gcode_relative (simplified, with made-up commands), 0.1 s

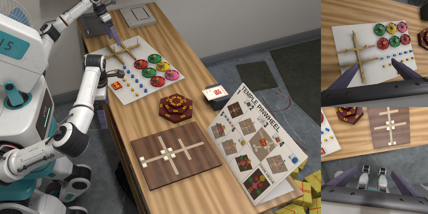R 371 31 236, 0 0 -100, 0 -100 0, 128. L 377 671 159, 31 -13 -94, 40 -88 26, 128. Base. Camera 547 -823 1160, 4 69 -73, 100 -7 0

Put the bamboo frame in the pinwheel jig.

T2 G91 G1 X6.1 Y9.1 Z-5.0 A0.9 B0.8 C0.6 S128.0
